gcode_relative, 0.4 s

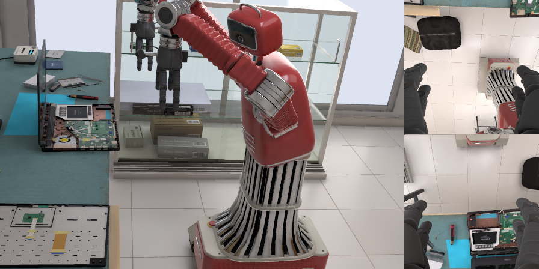R 534 -103 202, 0 0 -100, 0 100 0, 126, tips 18 -74 147, 18 74 147, -18 74 147, -18 -74 147. L 496 351 257, 0 0 -100, 0 -100 0, 126, tips 18 74 147, 18 -74 147, -18 -74 147, -18 74 147. Camera 661 1699 831, -18 -87 -45, -98 15 10

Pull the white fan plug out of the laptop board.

T1 G91 G1 X-0.4 Y0.2 Z0.5
T2 G91 G1 X4.7 Y-10.9 Z-2.8 A0.3 B-0.3 C4.5 S119.7
T2 M100 (thumb) 0.0 -7.0 0.0
T2 M100 (index) 0.0 8.0 0.0
T2 M100 (middle) 0.0 8.0 0.0
T2 M100 (ring) 0.0 -8.0 0.0
